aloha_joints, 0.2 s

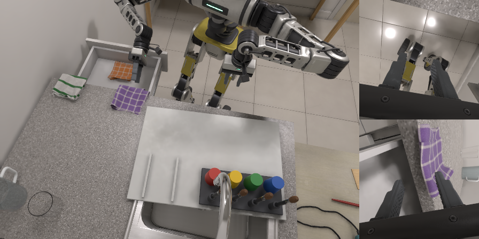R joints 27 59 -44 133 -163 52 -39, 472 -168 184, 83 32 -45, 42 16 89, 50. L joints 106 60 -87 129 107 -98 -90, 324 208 267, 0 0 -100, 33 -94 0, 39. Torso joints 368. Base. Camera 920 299 1011, -41 -22 -89, -52 85 3
[1.855, 1.043, -1.519, 2.244, 1.872, -1.711, -1.574, 0.36, 0.466, 1.030, -0.763, 2.323, -2.845, 0.904, -0.686, 0.45, 0.368, 0.000, 0.000, 0.000]

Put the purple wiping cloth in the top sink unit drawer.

[1.854, 1.044, -1.520, 2.244, 1.871, -1.710, -1.575, 0.36, 0.323, 0.951, -0.607, 2.319, -2.855, 0.923, -0.790, 0.45, 0.368, 0.000, 0.000, 0.000]
